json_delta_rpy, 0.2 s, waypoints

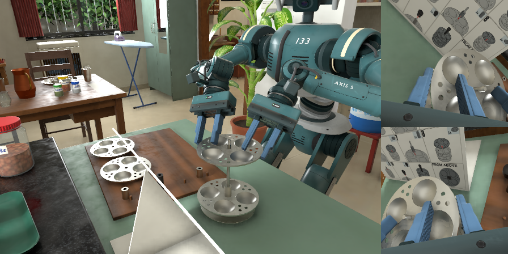R 591 172 976, 56 47 -68, 42 -87 -26, 36. L 533 281 978, 71 17 -68, 45 -85 26, 36. Base. Camera 953 691 1270, -48 -79 -38, -85 53 -3

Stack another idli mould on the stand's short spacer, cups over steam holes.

{"right": {"position": {"x": -5.4, "y": 7.3, "z": -24.9}, "rotation": {"roll": 0.8, "pitch": 0.2, "yaw": 1.2}, "grip": 0.31}, "left": {"position": {"x": 2.6, "y": -5.0, "z": -25.0}, "rotation": {"roll": -0.7, "pitch": -0.5, "yaw": -0.7}, "grip": 0.32}, "base": {"forward": -0.1, "left": 0.1, "turn_left": 0.0}}
